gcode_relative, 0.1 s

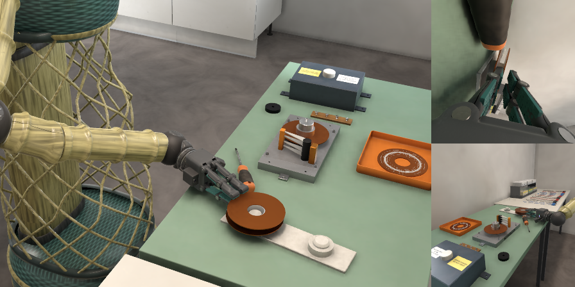R 720 -345 867, 92 -39 -5, 4 -3 100, 12. Camera 1088 -1362 1701, -32 78 -54, 92 40 3

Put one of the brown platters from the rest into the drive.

G91 G1 X-0.4 Y0.1 Z-0.5 A0.0 B0.0 C0.0 S0.5
